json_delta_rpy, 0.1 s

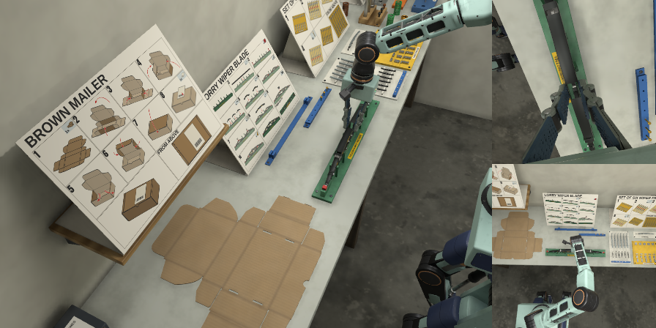R 496 -213 952, 5 0 -100, 100 0 5, 20. Base. Camera 257 858 1926, 35 -58 -73, -89 -45 -7

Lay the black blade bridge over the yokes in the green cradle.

{"arm": {"position": {"x": -0.1, "y": 0.1, "z": -0.8}, "rotation": {"roll": 0.0, "pitch": 0.3, "yaw": 0.0}, "grip": 0.00}}
